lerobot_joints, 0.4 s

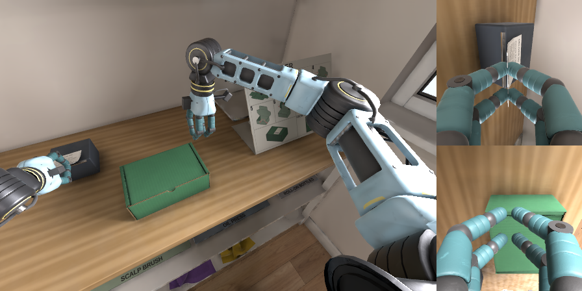R joints 93 32 -82 78 -84 95 40, 545 -130 150, -1 13 -99, -99 -11 0, 4, tips 18 -10 131, 19 10 131, -19 11 131, -19 -10 131. L joints 51 64 -56 121 -152 68 64, 580 269 120, 81 8 -59, 59 5 81, 0, tips 19 3 130, 19 -7 130, -19 -6 130, -19 4 130. Torso joints 673. Base. Camera 129 -29 516, 66 -26 -71, -36 -93 0
{"right_j1.pos": 92.6, "right_j2.pos": 31.6, "right_j3.pos": -81.6, "right_j4.pos": 77.5, "right_j5.pos": -84.1, "right_j6.pos": 94.8, "right_j7.pos": 40.3, "right_grip.pos": 4, "right_thumb_x.pos": 18.5, "right_thumb_y.pos": -10.3, "right_thumb_z.pos": 130.9, "right_index_x.pos": 18.6, "right_index_y.pos": 10.4, "right_index_z.pos": 131.0, "right_middle_x.pos": -18.6, "right_middle_y.pos": 10.6, "right_middle_z.pos": 131.3, "right_ring_x.pos": -18.6, "right_ring_y.pos": -9.9, "right_ring_z.pos": 130.8, "left_j1.pos": 50.9, "left_j2.pos": 63.8, "left_j3.pos": -56.2, "left_j4.pos": 121.1, "left_j5.pos": -152.2, "left_j6.pos": 68.2, "left_j7.pos": 63.9, "left_grip.pos": 0, "left_thumb_x.pos": 18.7, "left_thumb_y.pos": 3.1, "left_thumb_z.pos": 129.6, "left_index_x.pos": 18.6, "left_index_y.pos": -7.2, "left_index_z.pos": 129.8, "left_middle_x.pos": -18.6, "left_middle_y.pos": -6.5, "left_middle_z.pos": 129.6, "left_ring_x.pos": -18.6, "left_ring_y.pos": 3.9, "left_ring_z.pos": 129.8, "t1.pos": 673.1, "forward.pos": 0.0, "left.pos": 0.0, "turn_left.pos": 0.0}

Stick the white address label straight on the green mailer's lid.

{"right_j1.pos": 92.8, "right_j2.pos": 31.5, "right_j3.pos": -81.5, "right_j4.pos": 77.3, "right_j5.pos": -84.0, "right_j6.pos": 95.0, "right_j7.pos": 40.3, "right_grip.pos": 4, "right_thumb_x.pos": 18.5, "right_thumb_y.pos": -10.3, "right_thumb_z.pos": 130.2, "right_index_x.pos": 18.6, "right_index_y.pos": 10.2, "right_index_z.pos": 131.0, "right_middle_x.pos": -18.6, "right_middle_y.pos": 10.6, "right_middle_z.pos": 131.7, "right_ring_x.pos": -18.6, "right_ring_y.pos": -9.7, "right_ring_z.pos": 130.4, "left_j1.pos": 54.2, "left_j2.pos": 64.9, "left_j3.pos": -57.4, "left_j4.pos": 123.1, "left_j5.pos": -149.9, "left_j6.pos": 70.4, "left_j7.pos": 64.6, "left_grip.pos": 0, "left_thumb_x.pos": 18.7, "left_thumb_y.pos": -18.7, "left_thumb_z.pos": 115.1, "left_index_x.pos": 18.6, "left_index_y.pos": 25.3, "left_index_z.pos": 106.1, "left_middle_x.pos": -18.6, "left_middle_y.pos": 24.8, "left_middle_z.pos": 106.1, "left_ring_x.pos": -18.6, "left_ring_y.pos": -28.0, "left_ring_z.pos": 105.1, "t1.pos": 670.9, "forward.pos": 0.0, "left.pos": -0.1, "turn_left.pos": 0.0}
